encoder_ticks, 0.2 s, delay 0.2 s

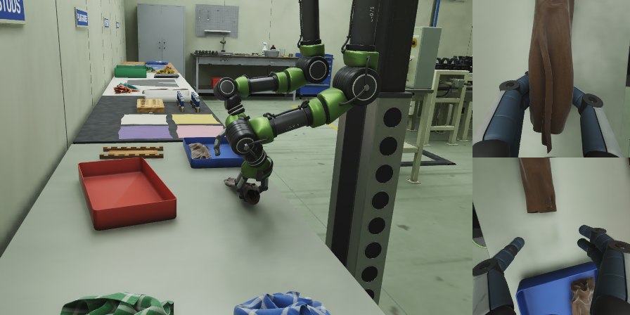R joints -4 -16 100 19 -110 1, 333 -129 904, 23 31 -92, 97 -6 22, 85, tips 0 -52 145, 12 51 147, -12 50 147. L joints -1 -7 79 22 -109 -10, 331 115 848, 7 -45 -89, -100 1 -9, 5, tips 0 12 146, 12 -12 148, -12 -8 146. Torso joints 830. Base. Camera 637 1257 1316, -22 -93 -29, -98 21 4
2003,1868,3181,2265,802,2063,85,0,-52,145,12,51,147,-12,50,147,2036,1965,2949,2296,812,1933,5,0,12,146,12,-12,148,-12,-8,146,830,0,0,2048

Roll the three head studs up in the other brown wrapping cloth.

1874,1920,3121,2308,808,2166,85,0,-52,145,12,51,146,-12,50,147,2037,1964,2952,2296,809,1933,0,0,8,145,12,-8,147,-12,-7,146,830,0,0,2048
